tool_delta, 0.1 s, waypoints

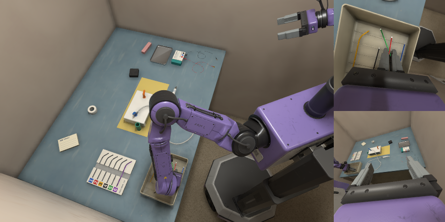R 440 658 748, -88 43 18, 25 11 96, 94. L -18 1069 265, 13 88 45, 96 0 -27, 10. Base. Camera 1894, -4 87 49, 100 5 0

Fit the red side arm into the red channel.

R499500500 L500500500500500501490 B500500500
